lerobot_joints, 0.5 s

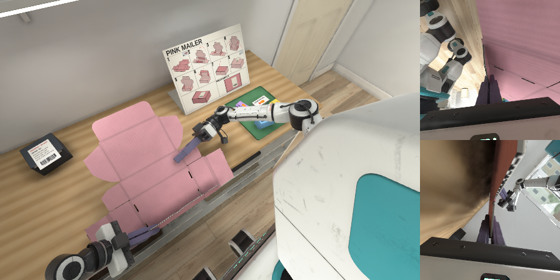R joints 78 40 -107 69 4 65 -59, 510 -52 93, -10 99 -14, -57 6 82, 6. L joints 20 52 -24 113 96 -80 119, 378 149 20, -4 -71 -71, 99 -10 4, 3. Torso joints 293. Base. Camera 189 92 744, 40 -38 -84, -65 -76 3
{"right_j1.pos": 78.4, "right_j2.pos": 39.8, "right_j3.pos": -107.2, "right_j4.pos": 68.8, "right_j5.pos": 3.9, "right_j6.pos": 64.6, "right_j7.pos": -59.1, "right_grip.pos": 4, "left_j1.pos": 20.4, "left_j2.pos": 51.8, "left_j3.pos": -23.7, "left_j4.pos": 113.1, "left_j5.pos": 95.7, "left_j6.pos": -80.2, "left_j7.pos": 118.7, "left_grip.pos": 2, "t1.pos": 293.2, "forward.pos": 0.0, "left.pos": 0.0, "turn_left.pos": 0.0}

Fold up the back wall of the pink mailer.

{"right_j1.pos": 78.0, "right_j2.pos": 40.5, "right_j3.pos": -106.1, "right_j4.pos": 69.9, "right_j5.pos": 2.2, "right_j6.pos": 62.8, "right_j7.pos": -63.5, "right_grip.pos": 0, "left_j1.pos": 20.4, "left_j2.pos": 51.9, "left_j3.pos": -23.6, "left_j4.pos": 113.2, "left_j5.pos": 95.9, "left_j6.pos": -80.5, "left_j7.pos": 119.0, "left_grip.pos": 0, "t1.pos": 293.2, "forward.pos": 0.0, "left.pos": 0.0, "turn_left.pos": 0.0}
